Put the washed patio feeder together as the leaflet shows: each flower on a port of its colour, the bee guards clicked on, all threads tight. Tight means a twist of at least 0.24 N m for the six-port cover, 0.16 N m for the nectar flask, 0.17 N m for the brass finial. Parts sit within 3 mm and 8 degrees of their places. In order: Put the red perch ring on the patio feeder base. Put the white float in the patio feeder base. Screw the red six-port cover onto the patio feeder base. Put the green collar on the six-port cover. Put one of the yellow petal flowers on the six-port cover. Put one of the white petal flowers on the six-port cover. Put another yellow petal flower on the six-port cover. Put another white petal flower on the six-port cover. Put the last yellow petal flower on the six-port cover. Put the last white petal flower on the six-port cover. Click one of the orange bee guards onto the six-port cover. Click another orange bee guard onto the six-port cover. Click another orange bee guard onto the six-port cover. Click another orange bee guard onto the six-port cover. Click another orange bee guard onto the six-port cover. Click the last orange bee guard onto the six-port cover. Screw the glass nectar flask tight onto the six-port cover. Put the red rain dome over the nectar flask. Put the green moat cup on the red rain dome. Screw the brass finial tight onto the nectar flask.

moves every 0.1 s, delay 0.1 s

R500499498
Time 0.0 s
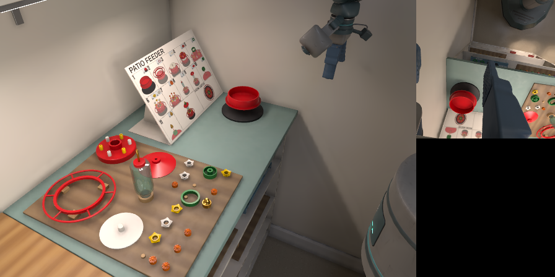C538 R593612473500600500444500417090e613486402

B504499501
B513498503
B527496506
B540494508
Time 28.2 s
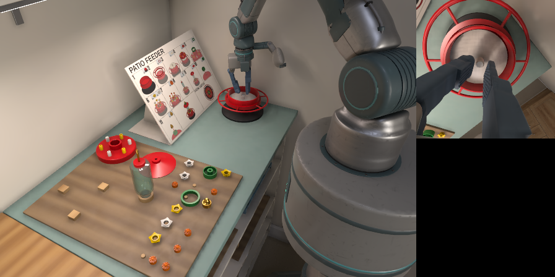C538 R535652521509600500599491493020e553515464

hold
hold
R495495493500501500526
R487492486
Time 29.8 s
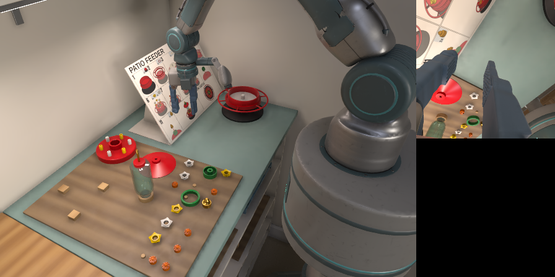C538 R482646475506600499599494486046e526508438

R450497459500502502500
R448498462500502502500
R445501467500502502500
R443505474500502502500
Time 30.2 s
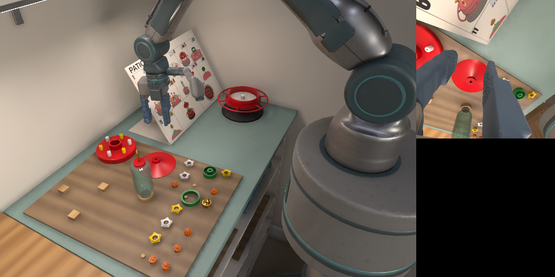C538 R460646459504600500598496482046e516511427

R441511487499502502500
R441516499499503503500
R448519509500503503500
R457518513
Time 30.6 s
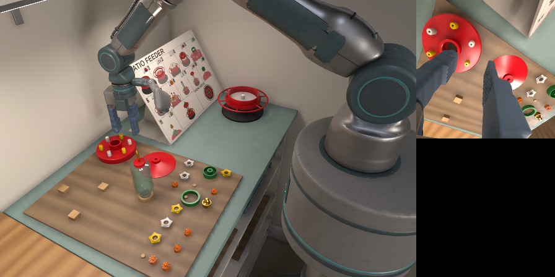C538 R438650454502600499598497479046e504524423

R471515511500501502500
R483512507
R493506504
hold
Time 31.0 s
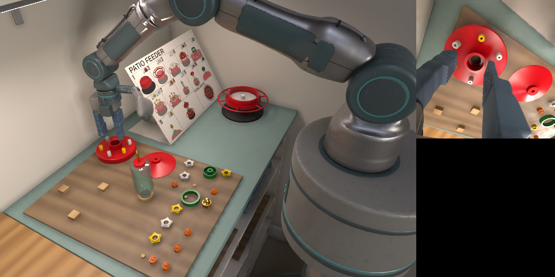C538 R424657457501600499597499477046e497540425

R501499501501500501500
hold
hold
hold
hold
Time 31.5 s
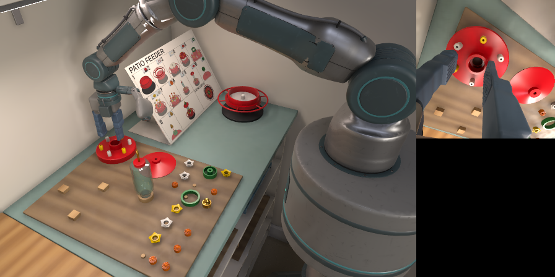C538 R424658458500600500597500477046e497541425

R502498501
R503498501
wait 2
R501499500
hold
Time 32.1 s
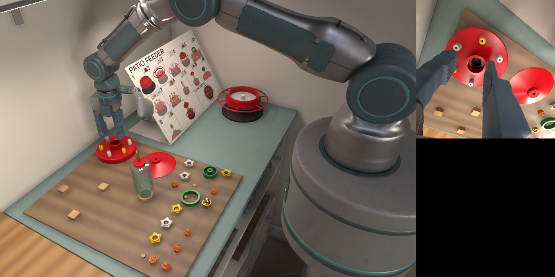C538 R424658458500600500597500477046e497540425

R502502498
R503506494
R504511492
R503514494
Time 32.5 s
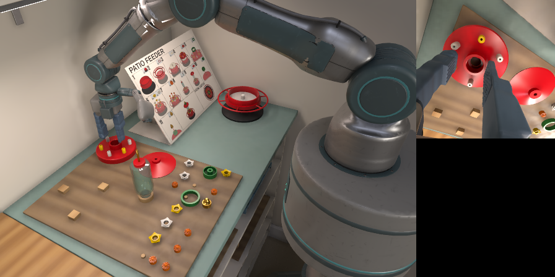C538 R425660457500600500597500477046e497541425

R502514497
R500511499
R500506500
R500502500
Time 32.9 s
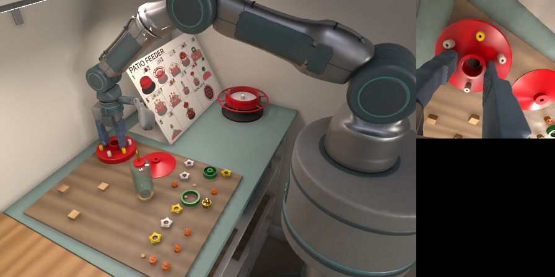C538 R425666456500600500597500477046e496544425

hold
hold
R501499500500500500487
hold
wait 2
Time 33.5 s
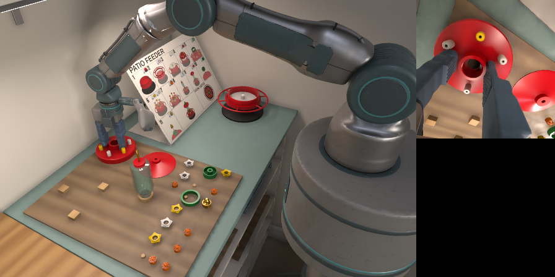C538 R424666456500600500597500477045e495545425

hold
hold
R502493500
R502484500500500501490
